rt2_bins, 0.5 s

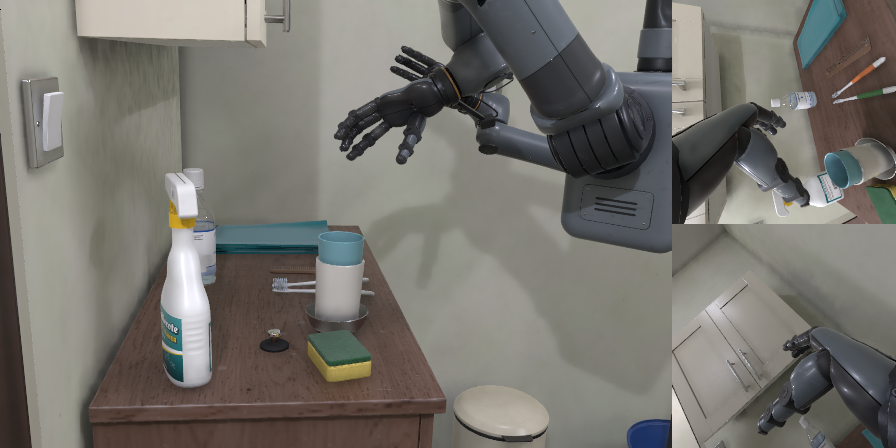R 528 -102 407, -7 98 17, 90 -1 44, 96, tips 17 -13 122, 29 106 124, 6 107 125, -18 107 121. L 395 240 278, 7 74 -67, -99 11 1, 96, tips 17 10 123, 29 -104 124, 6 -104 125, -18 -104 121. Camera -218 1085 422, 61 -75 -25, -77 -64 3

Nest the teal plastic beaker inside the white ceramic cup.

0 128 128 128 128 128 128 0 128 128 128 128 128 128 128 128 128 128 128 128 128 127 130 128 128 128 0 128 128 128 128 128 128 128 128 128 128 128 128
